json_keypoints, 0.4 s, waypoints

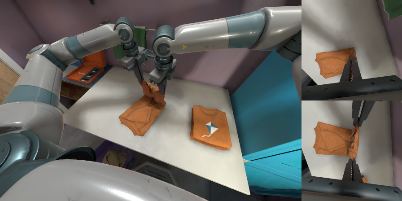R 509 84 185, 16 -2 -99, 92 -34 16, 3. L 560 225 186, 12 -13 -98, 92 -35 16, 6. Base. Head 18 50. Camera 128 26 566, 61 20 -77, 31 -95 0
{"right": {"points": [489.3, 86.5, 303.6, 498.3, 87.9, 183.4, 519.7, 79.9, 187.1]}, "left": {"points": [545.5, 241.2, 304.2, 572.1, 220.5, 188.3, 548.3, 229.5, 184.1]}, "base": [0.0, 0.0, 0.000], "head": [0.313, 0.874]}

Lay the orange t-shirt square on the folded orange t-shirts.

{"right": {"points": [379.1, 127.5, 263.6, 387.4, 129.1, 143.5, 406.1, 122.2, 146.4]}, "left": {"points": [436.7, 283.6, 264.4, 461.0, 263.6, 147.8, 436.0, 272.9, 144.1]}, "base": [0.1, 0.0, 0.000]}
